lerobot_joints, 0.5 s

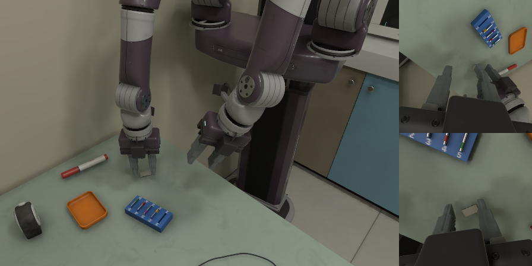R joints -9 62 8 92 0 17 -27, 479 -126 48, 1 0 -100, 59 -81 1, 37. L joints -6 33 28 98 71 28 -19, 462 50 164, 13 -45 -88, 63 -65 43, 42. Torso joints 818. Camera 863 316 614, -65 -44 -62, -56 83 0
{"right_j1.pos": -8.7, "right_j2.pos": 61.9, "right_j3.pos": 7.8, "right_j4.pos": 91.9, "right_j5.pos": -0.1, "right_j6.pos": 17.5, "right_j7.pos": -27.3, "right_grip.pos": 39, "left_j1.pos": -5.8, "left_j2.pos": 32.7, "left_j3.pos": 28.4, "left_j4.pos": 97.7, "left_j5.pos": 70.8, "left_j6.pos": 27.6, "left_j7.pos": -18.8, "left_grip.pos": 45, "t1.pos": 818.3}

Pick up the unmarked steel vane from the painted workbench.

{"right_j1.pos": -8.0, "right_j2.pos": 64.0, "right_j3.pos": 9.1, "right_j4.pos": 91.3, "right_j5.pos": 0.0, "right_j6.pos": 15.1, "right_j7.pos": -41.2, "right_grip.pos": 46, "left_j1.pos": -14.9, "left_j2.pos": 48.5, "left_j3.pos": 15.0, "left_j4.pos": 83.9, "left_j5.pos": 36.7, "left_j6.pos": 31.1, "left_j7.pos": -10.0, "left_grip.pos": 21, "t1.pos": 818.3}
